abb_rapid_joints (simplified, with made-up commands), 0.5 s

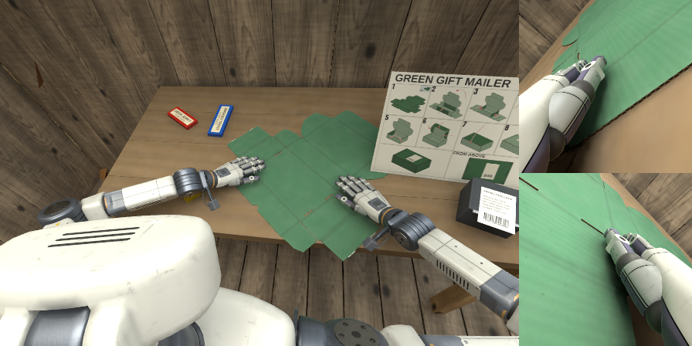R joints 45 83 -73 116 66 -11 7, 492 -298 755, 29 19 -94, 77 53 34, 30, tips 55 104 74, 27 143 97, 4 154 102, -18 145 98, -40 123 85. L joints 59 47 -79 110 43 -35 29, 549 69 758, 22 -21 -95, -66 68 -31, 31, tips 55 -104 74, 27 -146 95, 4 -153 102, -18 -147 96, -40 -123 85. Torso joints 563. Base. Camera 44 -145 1533, 58 17 -80, 15 -98 -10
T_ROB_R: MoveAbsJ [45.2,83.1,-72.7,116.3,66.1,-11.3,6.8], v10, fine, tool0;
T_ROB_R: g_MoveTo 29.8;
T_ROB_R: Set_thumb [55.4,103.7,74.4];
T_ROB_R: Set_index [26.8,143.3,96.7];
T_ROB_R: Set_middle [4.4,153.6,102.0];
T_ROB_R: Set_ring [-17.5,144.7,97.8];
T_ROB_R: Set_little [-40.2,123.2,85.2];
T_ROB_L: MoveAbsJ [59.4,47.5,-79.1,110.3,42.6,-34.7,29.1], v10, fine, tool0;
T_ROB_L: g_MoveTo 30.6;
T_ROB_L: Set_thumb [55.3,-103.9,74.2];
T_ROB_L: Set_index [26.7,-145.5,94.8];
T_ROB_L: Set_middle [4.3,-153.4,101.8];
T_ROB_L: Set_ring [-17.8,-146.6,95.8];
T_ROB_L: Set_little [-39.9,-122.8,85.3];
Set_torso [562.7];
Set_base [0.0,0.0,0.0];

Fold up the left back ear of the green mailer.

T_ROB_R: MoveAbsJ [48.2,83.3,-71.0,117.8,69.7,-19.6,7.0], v30, fine, tool0;
T_ROB_R: g_MoveTo 16.6;
T_ROB_R: Set_thumb [55.4,103.7,74.3];
T_ROB_R: Set_index [26.8,140.0,100.3];
T_ROB_R: Set_middle [6.3,130.5,120.0];
T_ROB_R: Set_ring [-17.6,143.8,98.7];
T_ROB_R: Set_little [-40.1,123.2,85.3];
T_ROB_L: MoveAbsJ [60.4,46.1,-80.8,108.3,45.1,-36.8,27.9], v20, fine, tool0;
T_ROB_L: g_MoveTo 15.8;
T_ROB_L: Set_index [26.8,-145.7,94.8];
T_ROB_L: Set_middle [4.4,-131.4,120.7];
T_ROB_L: Set_ring [-17.7,-146.8,95.8];
T_ROB_L: Set_little [-39.8,-122.6,85.8];
Set_torso [561.6];
